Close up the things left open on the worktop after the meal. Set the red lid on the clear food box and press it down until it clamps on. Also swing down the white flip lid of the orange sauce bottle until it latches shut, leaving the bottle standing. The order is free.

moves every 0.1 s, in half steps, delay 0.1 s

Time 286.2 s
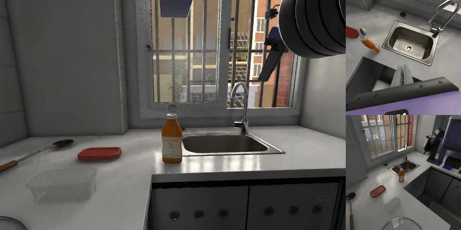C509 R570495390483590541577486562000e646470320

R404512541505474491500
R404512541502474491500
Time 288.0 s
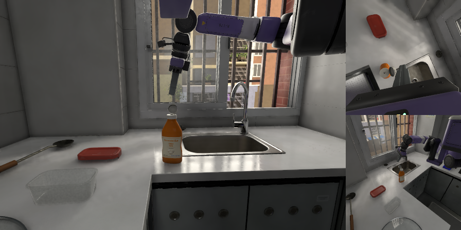C509 R499507422480592533515469594000e595459383

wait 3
R502496497
R502494497
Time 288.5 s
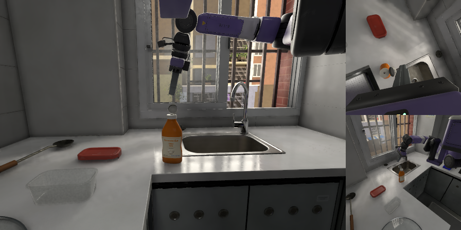C509 R499507422480592533515469594000e595459383

hold
hold
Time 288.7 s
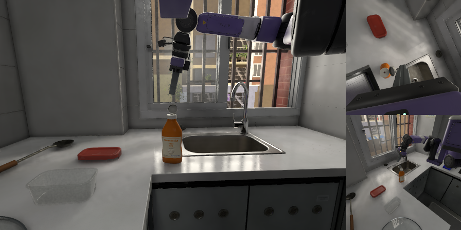C509 R499507422480592533515469594000e595459383

R500502500
R500518500
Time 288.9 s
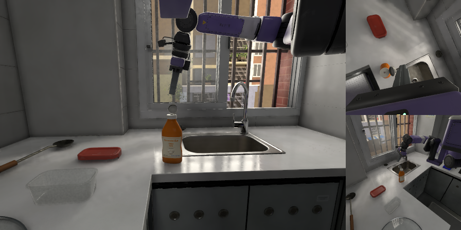C509 R499507422480592533515469594000e595459383

R500536503
R502546504
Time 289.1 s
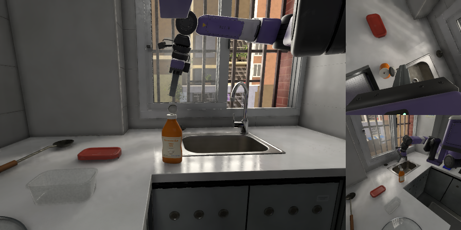C509 R499511422480592533515469594000e595461383

R502550504
R500540503
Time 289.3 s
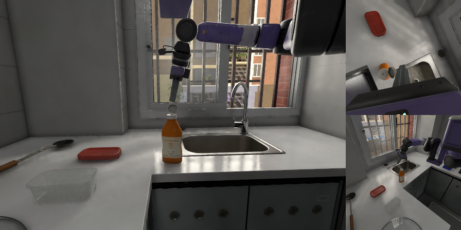C509 R500517423480592533515469594000e596464383

R500528500
R501514493
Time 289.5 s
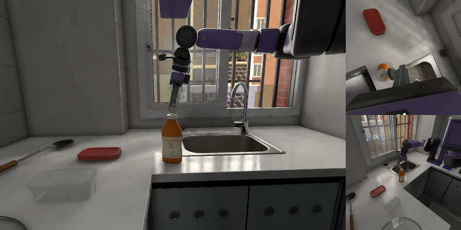C509 R499520423480592533515469594000e596466383

R498502483
R497490478
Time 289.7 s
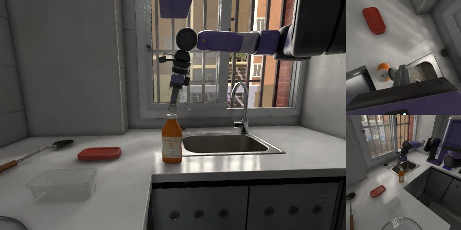C509 R499521421480592533515469594000e596467383

R496482476
R497482475
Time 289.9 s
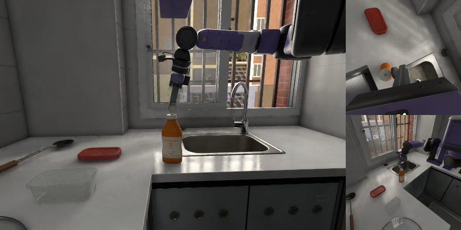C509 R499520419480592533515469594000e596465383

R495484473
R495486471
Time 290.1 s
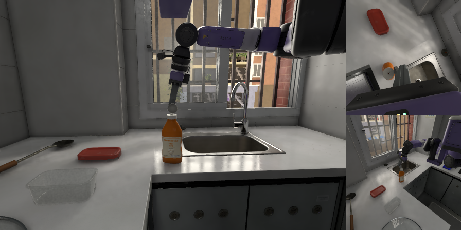C509 R499518416480592533515469594000e596464383

R494488465
R494494462
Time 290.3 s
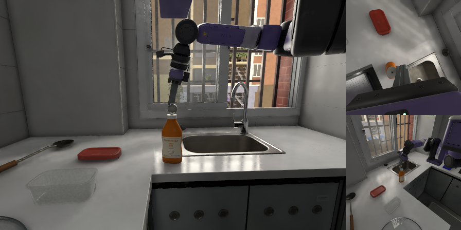C509 R498517412480592533515469594000e596463383

R494500462
R495508468
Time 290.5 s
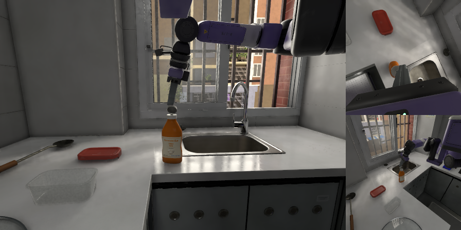C509 R497517408480592533515469594000e595463383

R495512473
R496514482
